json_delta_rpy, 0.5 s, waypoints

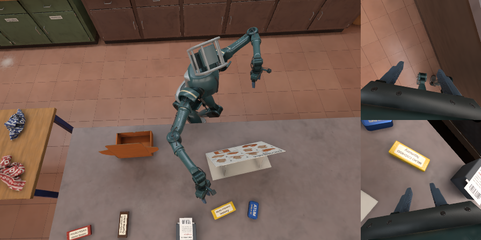R 489 -709 95, 46 -25 -85, 6 -95 31, 46. L 378 244 89, 27 0 -96, -1 -100 0, 85. Base. Camera 443 -828 1414, -26 32 -91, 83 56 -4

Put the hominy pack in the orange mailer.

{"right": {"position": {"x": 123.9, "y": -5.6, "z": -30.6}, "rotation": {"roll": 18.4, "pitch": -36.8, "yaw": -29.0}}, "left": {"position": {"x": 0.1, "y": 0.0, "z": -0.3}}, "base": {"forward": -0.2, "left": -0.1, "turn_left": 0.0}}
